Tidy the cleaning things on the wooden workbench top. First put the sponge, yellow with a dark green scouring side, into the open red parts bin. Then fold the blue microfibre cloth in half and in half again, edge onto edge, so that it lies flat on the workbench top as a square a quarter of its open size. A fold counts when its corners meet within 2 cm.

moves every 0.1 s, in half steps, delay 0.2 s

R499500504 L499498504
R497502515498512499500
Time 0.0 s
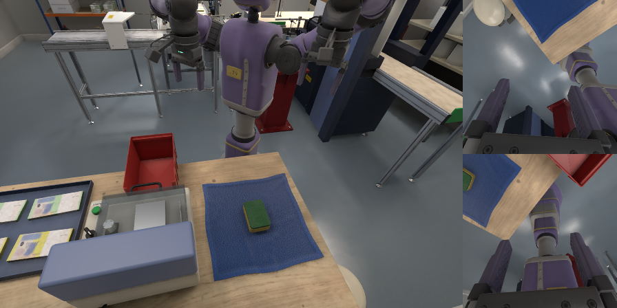C545 R475577390500600500415500553068e453539442 L554564370500600500415500553068e589530412

R495508531494528498500
R492514550491550496500
R487520567487572494500
R486524576487582491500e455492576
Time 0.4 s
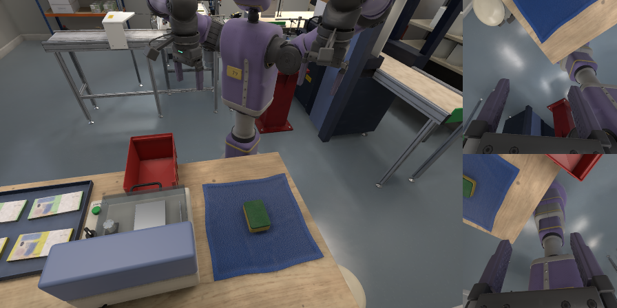C545 R475578394501600497424502565068e450538445 L554564370500600500415500553068e589530412

R487526578486584488500e461494580
R488524577489582485500e465500581
R487522574490580483500e471508580
R489520561491566484500e479512566
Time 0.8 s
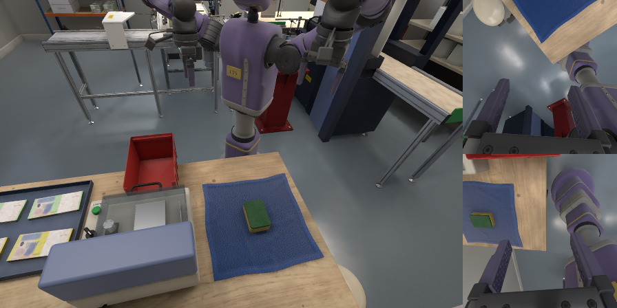C545 R472584410503599486476515596068e440536461 L553564370500600500415500553068e589530412

R493512541495544489500
R496506524499524494500
hold
hold
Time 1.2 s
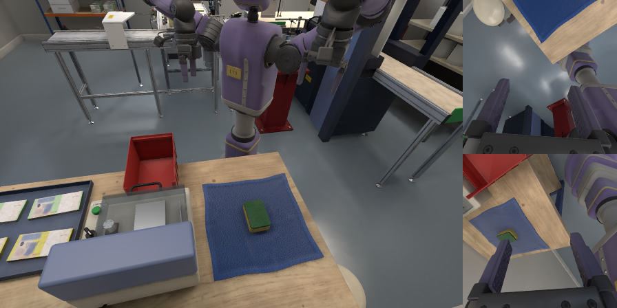C545 R470588421505598478520520596068e435538476 L553564370500600500415500553068e589530412

R500498503500500500500
hold
L502500504
L509500501499494502500
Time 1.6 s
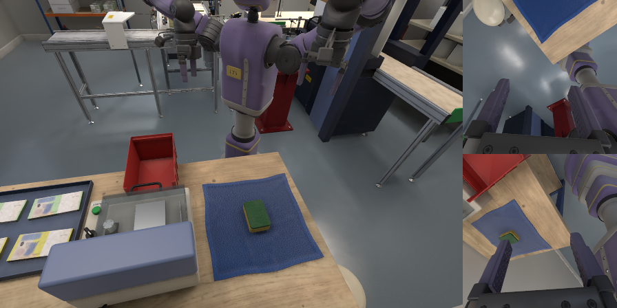C545 R470588421505598479522520596068e435539477 L553564370500600500415500553068e589530412

L521502498498486506500
L533508494499480512500
R500500503 L544514489501472516500
L552522488502466518500
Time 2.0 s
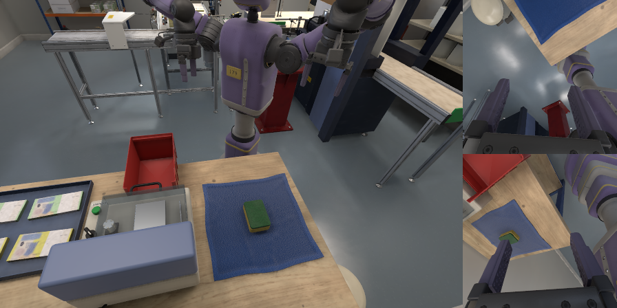C545 R470588422505598479522520596068e435539477 L557565369497600500412497547068e591531412

L554534486505462521500
L549546486508460523500
L540560484513460524500e535570492
L526572484517462524500e528580481
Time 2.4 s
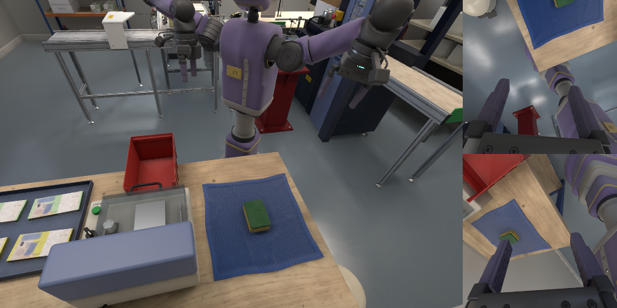C545 R470588422505598479522520596068e435539477 L568571365481598500404481522068e599540414

L503580482521466522500e515582469
L479584481525474517500e500582458
L456582479525482513500e486578446
L433570477523488506500
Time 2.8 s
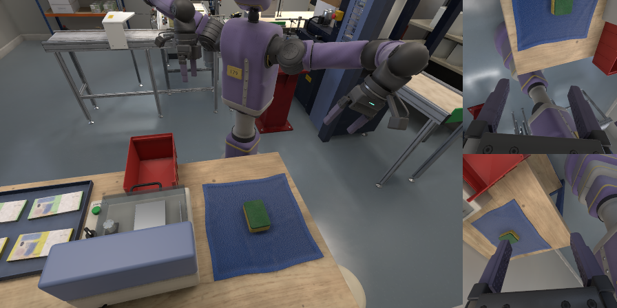C545 R470588421505598479522520596068e435539477 L571588360463593506407463492068e606557410

Re502498497 L418556477518492498500e454552436
L412542480513498492500e445536435
L409524480506502485500e437514436
L413510481499502477500e434494441
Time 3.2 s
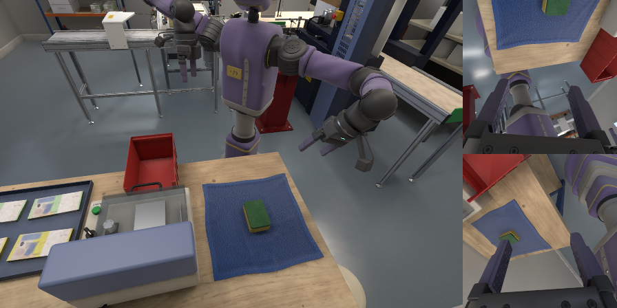C545 R470588421505598479522520596068e435539478 L556603355459589518410463478068e600571398

L422494479491502474500e432480450
Re502498497 L433484480487500474500e433470460
L447476482482498473500e437462468
L459470481479498473500e443460477
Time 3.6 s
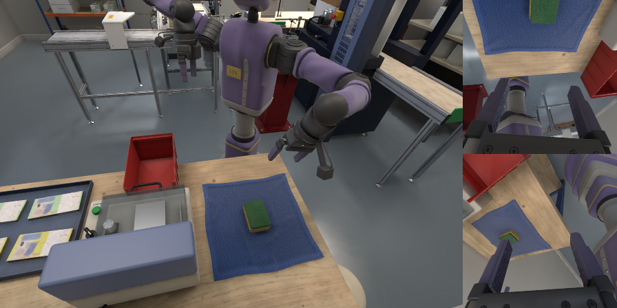C545 R470588421505598478522520596068e435538478 L538605350476595518404479480068e585571386

L470468484480496476500e451462486
L478470487481494482500e460464491
L485474490483496486500e469470495
L493480493488498489500e477478498
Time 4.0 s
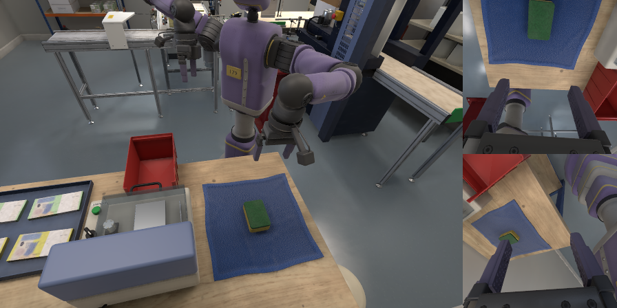C545 R470588421505598479522520596068e435538478 L529599345495600503402496479068e574563381

L497488498493498495500
hold
hold
hold
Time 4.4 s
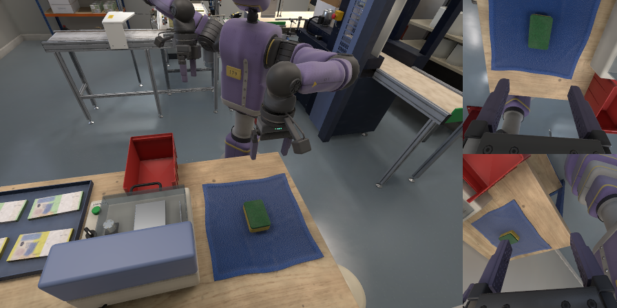C545 R470588422505598479522520596068e435538478 L528595343501600496403500477068e570558381

hold
hold
L500498507
L501498508
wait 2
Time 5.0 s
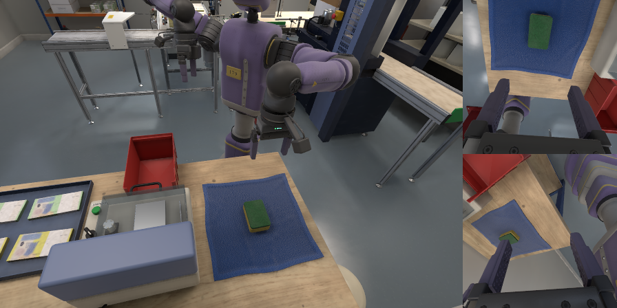C545 R470588421505598479522520596068e435538478 L528595343501600495403500477068e570558381

L499498504
R500502503e493512493 L499502504
R500510503e488532486 L499510504e492524494
R499522502e484550484 L500522503e491544491
R499532502e484562484 L500534503e491554491
